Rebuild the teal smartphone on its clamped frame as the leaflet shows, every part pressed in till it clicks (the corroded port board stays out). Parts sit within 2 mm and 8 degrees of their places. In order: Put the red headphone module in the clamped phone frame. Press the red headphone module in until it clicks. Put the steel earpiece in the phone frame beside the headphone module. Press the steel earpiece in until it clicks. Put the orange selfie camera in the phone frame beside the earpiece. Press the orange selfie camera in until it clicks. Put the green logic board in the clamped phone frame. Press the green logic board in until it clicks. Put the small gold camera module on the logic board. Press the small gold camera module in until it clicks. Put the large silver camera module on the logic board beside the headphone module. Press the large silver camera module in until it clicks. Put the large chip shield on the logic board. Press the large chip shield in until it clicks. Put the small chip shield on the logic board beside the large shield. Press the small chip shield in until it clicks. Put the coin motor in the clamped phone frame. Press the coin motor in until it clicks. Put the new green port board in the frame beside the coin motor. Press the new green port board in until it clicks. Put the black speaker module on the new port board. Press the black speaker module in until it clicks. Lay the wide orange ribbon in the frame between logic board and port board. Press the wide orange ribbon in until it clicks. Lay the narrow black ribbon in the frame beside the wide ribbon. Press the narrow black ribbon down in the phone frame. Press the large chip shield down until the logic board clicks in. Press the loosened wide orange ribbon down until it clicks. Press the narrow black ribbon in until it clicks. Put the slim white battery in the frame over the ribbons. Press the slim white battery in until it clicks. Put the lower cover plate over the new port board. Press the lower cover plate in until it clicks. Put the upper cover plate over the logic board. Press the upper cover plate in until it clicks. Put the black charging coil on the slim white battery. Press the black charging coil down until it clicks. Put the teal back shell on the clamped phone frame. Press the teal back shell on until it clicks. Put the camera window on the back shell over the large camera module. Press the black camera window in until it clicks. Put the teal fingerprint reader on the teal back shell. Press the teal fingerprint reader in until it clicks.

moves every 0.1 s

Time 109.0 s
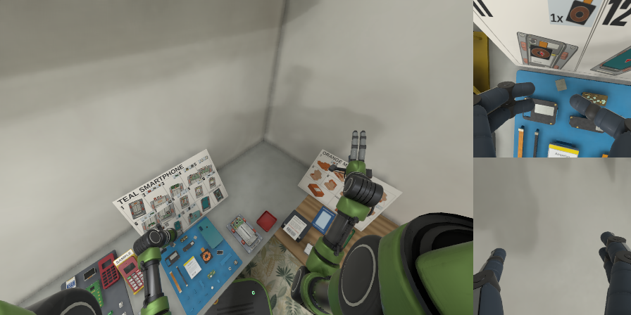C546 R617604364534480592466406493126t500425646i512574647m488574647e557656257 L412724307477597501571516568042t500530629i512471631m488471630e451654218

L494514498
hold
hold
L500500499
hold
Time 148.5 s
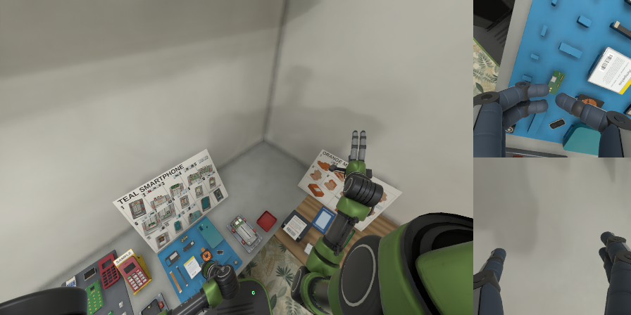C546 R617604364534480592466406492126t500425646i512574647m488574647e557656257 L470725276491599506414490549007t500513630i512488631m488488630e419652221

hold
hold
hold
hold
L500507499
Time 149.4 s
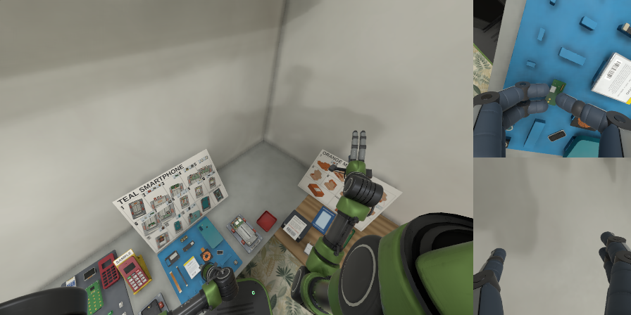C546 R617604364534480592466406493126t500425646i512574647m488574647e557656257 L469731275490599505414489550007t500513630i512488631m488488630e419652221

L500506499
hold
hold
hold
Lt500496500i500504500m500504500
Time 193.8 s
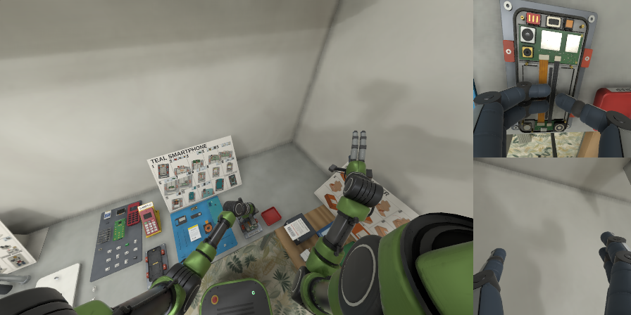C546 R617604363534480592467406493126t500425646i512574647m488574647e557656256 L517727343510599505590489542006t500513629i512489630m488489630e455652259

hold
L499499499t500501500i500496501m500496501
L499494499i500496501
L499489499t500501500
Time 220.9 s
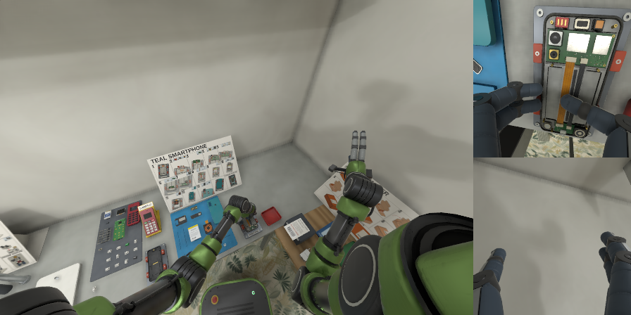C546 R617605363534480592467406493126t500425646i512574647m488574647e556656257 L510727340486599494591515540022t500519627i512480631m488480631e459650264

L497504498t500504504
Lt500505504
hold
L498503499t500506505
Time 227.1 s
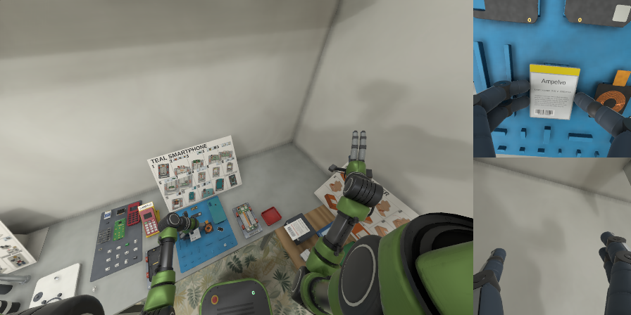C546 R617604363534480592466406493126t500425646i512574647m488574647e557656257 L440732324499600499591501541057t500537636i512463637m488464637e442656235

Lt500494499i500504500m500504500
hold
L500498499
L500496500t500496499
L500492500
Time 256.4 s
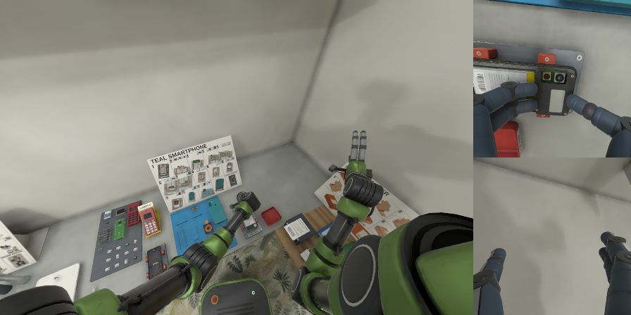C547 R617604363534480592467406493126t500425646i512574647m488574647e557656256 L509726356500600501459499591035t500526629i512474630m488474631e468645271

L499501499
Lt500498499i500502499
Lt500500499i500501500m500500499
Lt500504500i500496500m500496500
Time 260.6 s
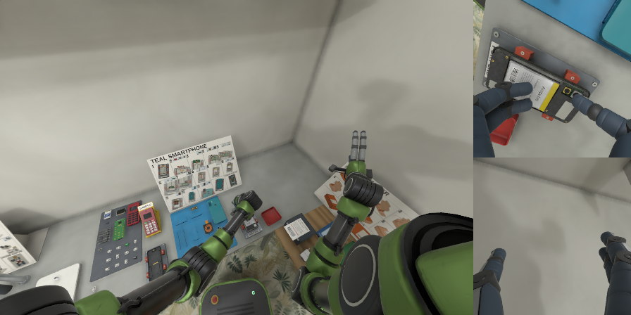C546 R617604363534480592467406493126t500425646i512574647m488574647e557656256 L507721347506600496424507565047t500533629i512468631m488468631e467646269

L480500493500451501500
L480500493500450502500
L480499492500450502500
L479499492499450502500
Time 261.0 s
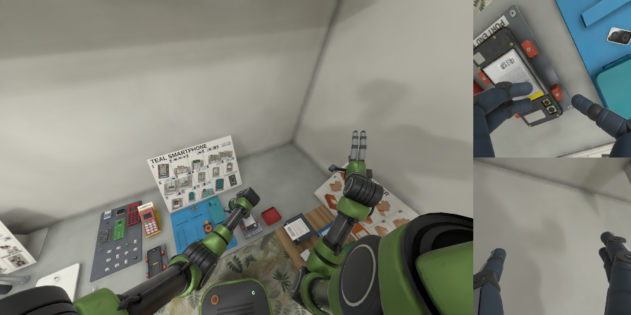C547 R617604363534480592467406493126t500425646i512574647m488574647e556656256 L501722345506600500401506511047t500533629i512468631m488468631e468644272

L479499492499451501500
L479500492499451501500
L479499492502452499500
L479497492508453494500
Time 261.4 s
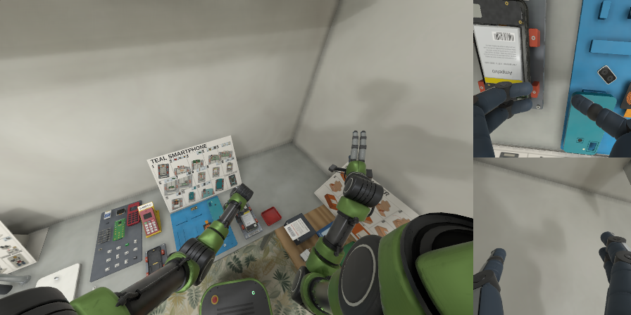C547 R617604363534480592467406493126t500425646i512574647m488574647e556656256 L494722342506600504411507455047t500533629i512468631m488468631e466644275

L479495490512453490500
L478494489513451488500
L479495490510449488500
L479497491505447489500
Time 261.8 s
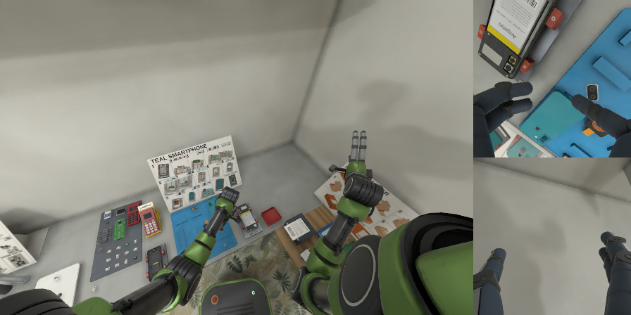C546 R617604363534480592466406492126t500425646i512574647m488574647e557656256 L487720340511597523452526416047t500533629i512468631m488468631e456650264

L480499493499446490500
L480501494493445492500
L480502494488447494500
L480504493484449496500
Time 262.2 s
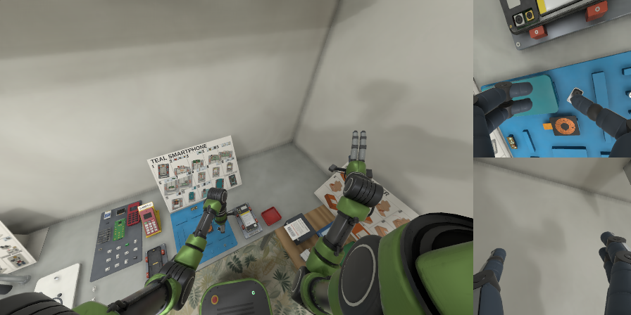C547 R617604363534480592467406493126t500425646i512574647m488574647e557656256 L480721338504598520514519403047t500533629i512468631m488468631e451652261

L480504494482452498500
L480504494482455499500
L480503494485455498500
L480502492491454498500
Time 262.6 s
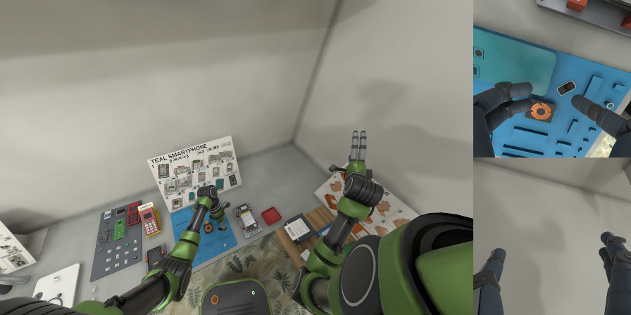C547 R617604363534481592467406493126t500425646i512574647m488574647e557656256 L474722336500600502563501423047t500533629i512468631m488468631e448651265

L479500492496452498500
L479499491499451499500
L479499492500450499500
L480499492500450499500
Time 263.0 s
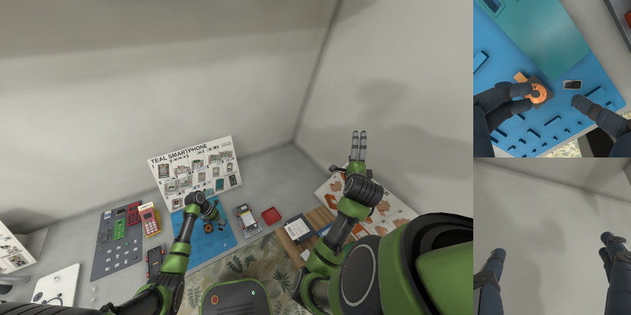C546 R617604363534480592466406492126t500425646i512574647m488574647e557656256 L467722333501600500596499470047t500533629i512468631m488468631e444654255

L480499492500450498500
L480499492501451498500
L482504492501456499500
L486513493501464499500
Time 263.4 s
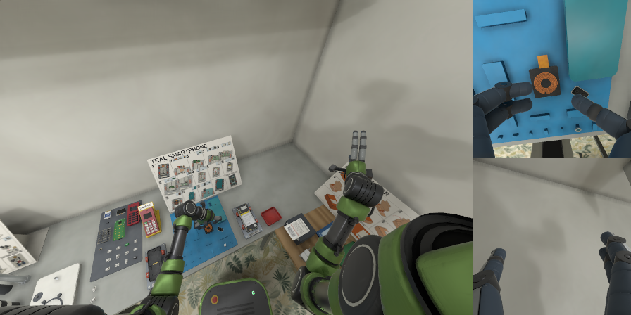C546 R617604363534480592466406493126t500425646i512574647m488574647e557656256 L460723331503600501597497526047t500533629i512468631m488468631e442656242

L490516495501476500500
L494512497501487500500
hold
L499501500
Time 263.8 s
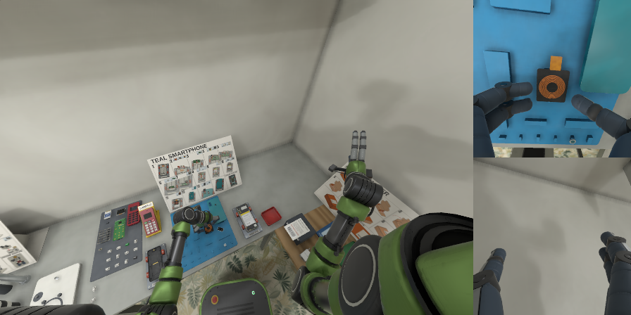C546 R617604363534480592466406493126t500425646i512574647m488574647e557656257 L458727331503600502591497541047t500533629i512468631m488468631e442656237

L500500500
hold
L500501499
L500507499
L500513499499500499500
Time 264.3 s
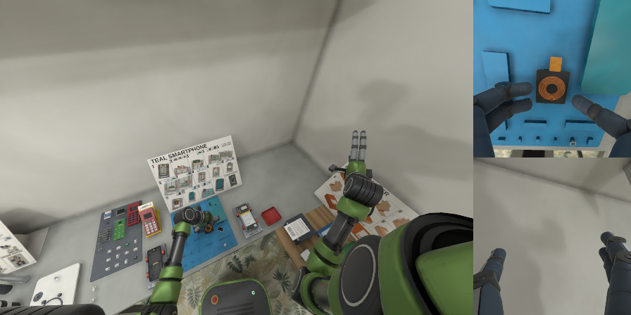C546 R617604363534480592466406493126t500425646i512574647m488574647e557656257 L459728331503600502591497541047t500533629i512468631m488468631e442656237

L499515499
L499513499
L499509499
L500506499
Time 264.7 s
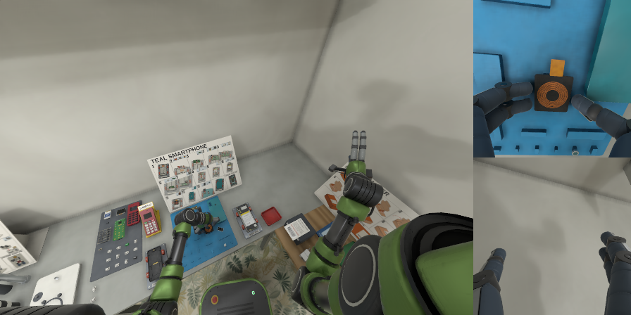C546 R617604363534480592466406493126t500425646i512574647m488574647e557656256 L458732331504600501591496541047t500533629i512468631m488468631e442656239

hold
hold
hold
Lt500496500i500504500m500504500
Lt500495500i500505500m500505500
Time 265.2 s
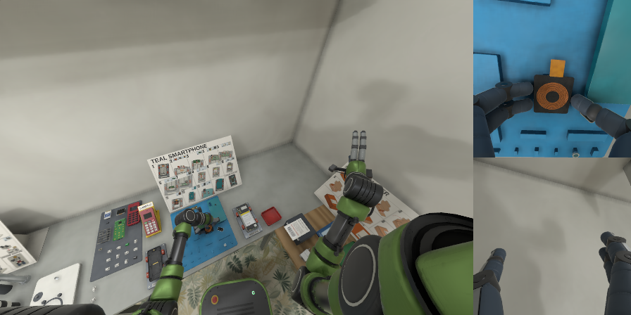C546 R617604363534480592466406493126t500425646i512574647m488574647e557656256 L459733331504600501591496541044t500531629i512470631m488470631e442656239

Lt500495500i500505500m500505500
Lt500495500i500505500m500505500
Lt500499500i500501500m500501500
Lt500498499i500501499m500501499
hold
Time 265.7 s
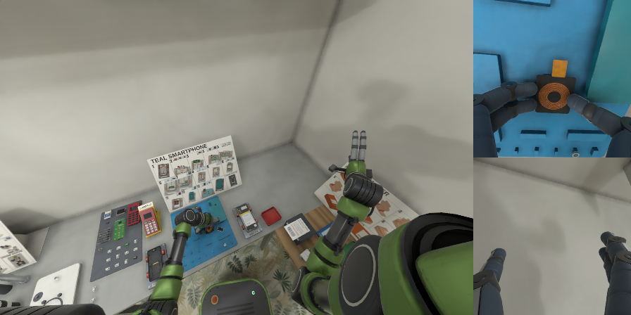C546 R617604363534480592466406493126t500425646i512574647m488574647e557656257 L459733331504600501591496541036t500527629i512474630m488474630e442656239

L500498499t500497499i500502499m500502499
L500495499
L500492499i500502500m500502500
L499490499
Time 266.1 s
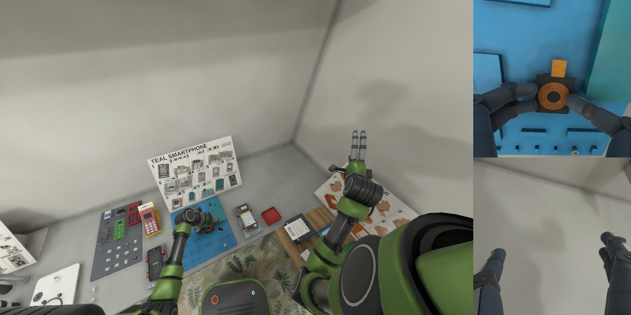C546 R617604363534480592466406493126t500425646i512574647m488574647e557656256 L459732331504600501591496541034t500526629i512474630m488474630e442656239

L499488499
L499487499m500502500
L500490500
hold
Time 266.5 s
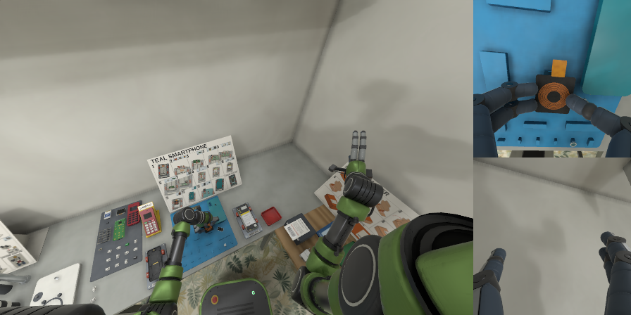C546 R617604363534480592466406493126t500425646i512574647m488574647e557656257 L458728331504600501591496541033t500525629i512475630m488475630e442656238

hold
hold
hold
L510489501
L523480504
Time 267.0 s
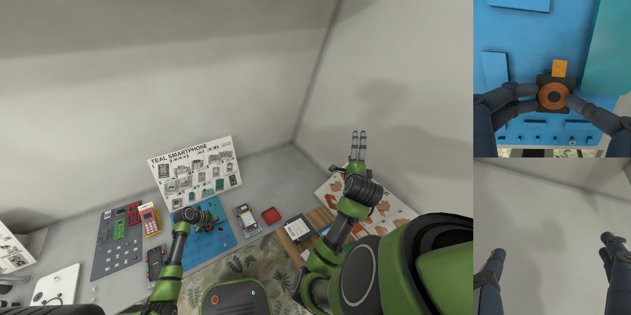C546 R617604363534480592466406493126t500425646i512574647m488574647e557656256 L459727331504600501591496541033t500525629i512475630m488475630e442656238

L541481509500500501500
L554489512
L562496514
L565498514
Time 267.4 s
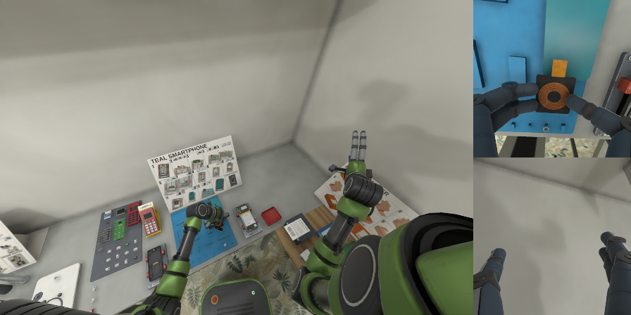C546 R617604363535480592466406493126t500425646i512574647m488574647e557656257 L475722335502600501591498541033t500525629i512475630m488475630e444656242

L566499514500500500500
L566499514
L566499514500500500500
L564499513
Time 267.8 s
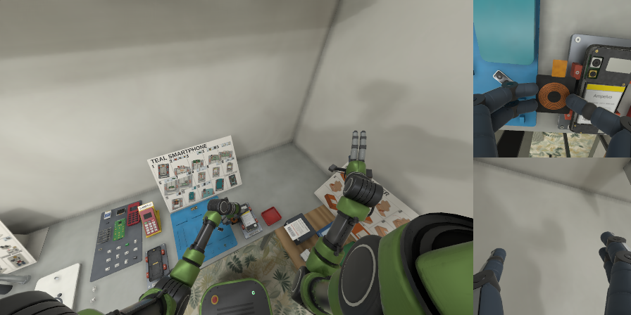C546 R617604363535480592467406493126t500425646i512574647m488574647e557656256 L498722340501600500591499541033t500525629i512475630m488475630e449654252

L554499511
L540499508
L523499504
hold
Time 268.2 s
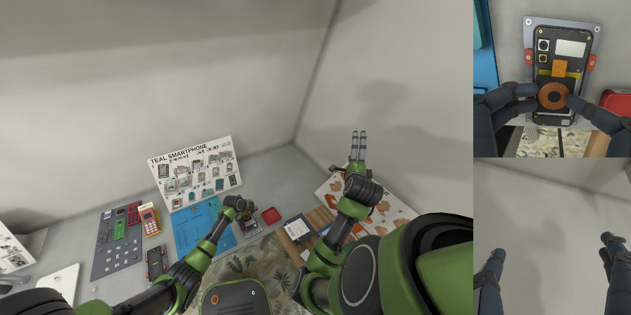C547 R617605363535481592467406493126t500425646i512574647m488574647e556656256 L513722343501600500591499541033t500525629i512475630m488475630e456652260

L502499500
hold
hold
hold
hold
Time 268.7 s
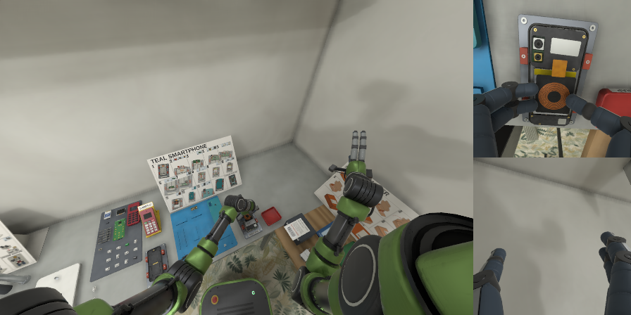C547 R617604363534480592467406493126t500425646i512574647m488574647e557656256 L514722343502600501591498541033t500525629i512475630m488475630e456651261

L500505499
L499509498499500500500
L499510498
L499507499
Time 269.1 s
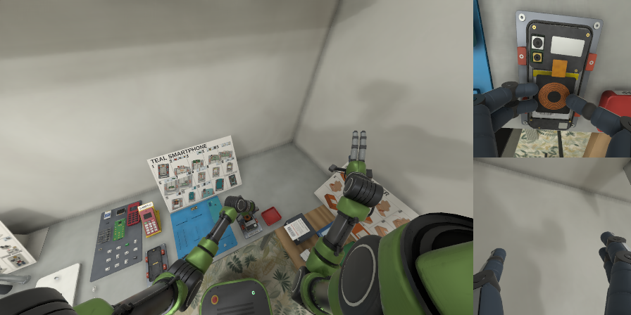C546 R617604363534480592467406493126t500425646i512574647m488574647e557656256 L514725343502600500591499541033t500525629i512475630m488475630e457651261

L499505500
hold
hold
L500500499i500502500
Lt500501500i500499500m500499500
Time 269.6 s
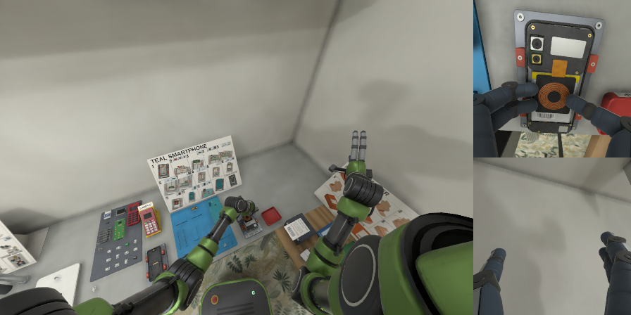C546 R617604363534480592467406493126t500425646i512574647m488574647e557656256 L514726343502600500591499541033t500525629i512475630m488475630e457651262

Lt500505501i500496501m500496501
Lt500508501i500493501m500493501
Lt500508501i500493501m500493501
Lt500507501i500494500m500494500
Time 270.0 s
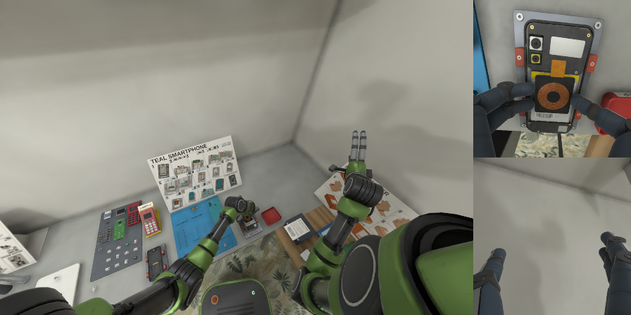C546 R617604363534480592467406493126t500425646i512574647m488574647e557656256 L514726343502600500591499541046t500533630i512470631m488470631e457651262

Lt500504501i500495501
Lt500501501i500496501m500496501
L499499499t500499500i500498501m500499501
L499493499i500501500
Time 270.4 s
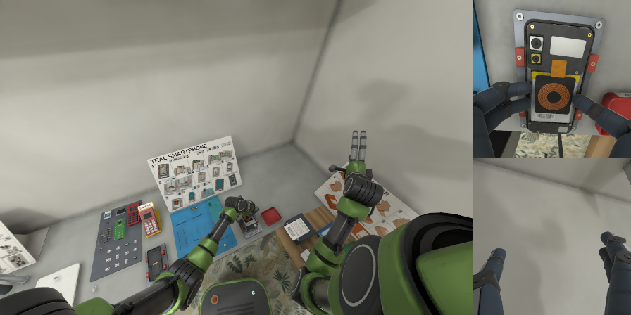C547 R617604363534480592467406493126t500425646i512574647m488574647e557656256 L514726343502600500591499541051t500534630i512466632m488466632e457651262

L499489499m500501500
L499490499m500501500
L499494499
hold
